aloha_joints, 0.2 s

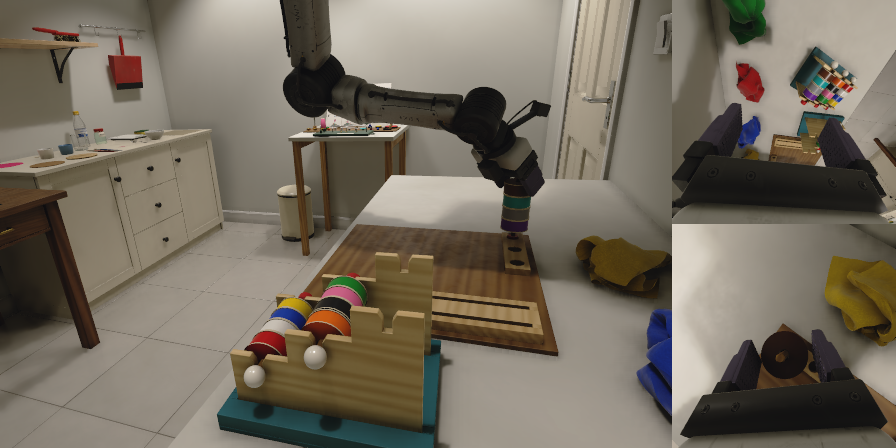R joints -33 16 -76 107 8 -64 113, -187 85 137, -46 45 -77, 71 71 0, 64. L joints 56 15 -41 79 45 -115 39, 606 135 401, 0 0 -100, 0 -100 0, 94. Torso joints 586. Base. Camera 654 6 356, -88 -31 -35, -32 95 -6
[0.970, 0.257, -0.708, 1.387, 0.794, -2.009, 0.683, 1.00, -0.584, 0.285, -1.333, 1.863, 0.136, -1.118, 1.972, 0.68, 0.586, 0.000, 0.000, 0.000]

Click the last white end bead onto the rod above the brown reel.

[0.970, 0.257, -0.708, 1.386, 0.793, -2.009, 0.683, 1.00, -0.587, 0.302, -1.328, 1.909, 0.139, -1.147, 1.973, 0.68, 0.586, 0.000, 0.000, 0.000]
